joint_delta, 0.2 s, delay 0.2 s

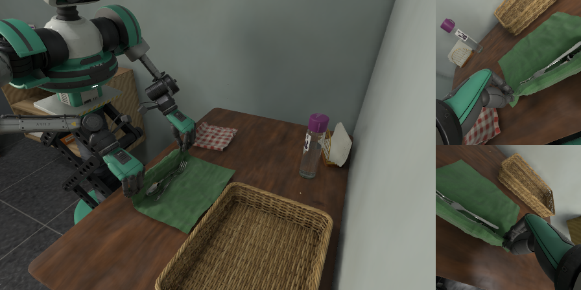R joints 75 72 -92 125 36 -60 71, 457 -235 56, -3 0 -100, 100 -4 -3, 0, tips 15 38 125, 21 49 125, 5 47 125, -13 47 122, -28 49 109. L joints 36 17 -51 111 5 -94 51, 464 7 57, -4 1 -100, -100 2 4, 0, tips 15 -40 125, 21 -52 126, 7 -51 126, -13 -47 122, -28 -49 110. Torso joints 227. Base. Camera 944 -634 589, -39 74 -55, 89 46 -2

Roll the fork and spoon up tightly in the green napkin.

R534399523330662492371500t505540478i497478489m500490494r500500500l500500500 L592451527334596518451501t506459477i498524488m498512494r500500500l500500500 B500500500
